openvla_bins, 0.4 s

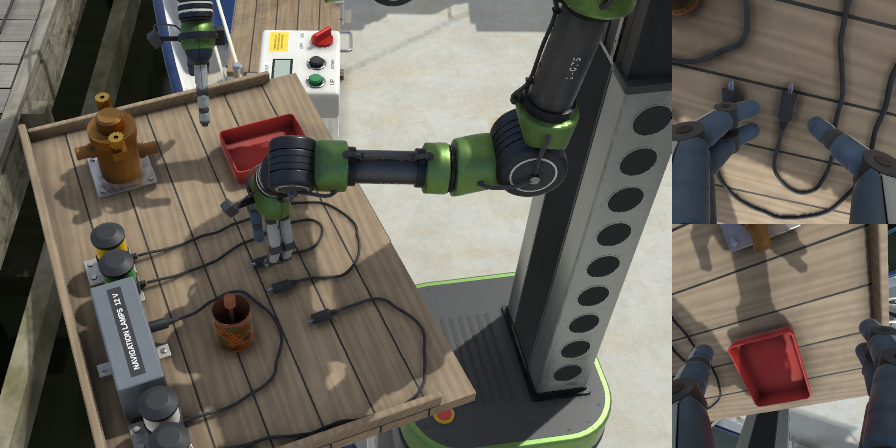R -242 -237 1686, -5 71 70, -17 -70 69, 126, tips 0 -75 146, 12 74 147, -12 74 147. L -115 37 1567, -8 75 66, -48 -61 63, 42, tips 0 30 145, 12 -30 147, -12 -29 147. Base. Camera 1241, 0 -66 -75

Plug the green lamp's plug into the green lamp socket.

128 128 128 128 128 128 255 128 128 128 128 128 128 128 128 128 127 128 129 128 128 128 86 128 128 128 128 128 128 128 128 128 128 128 128
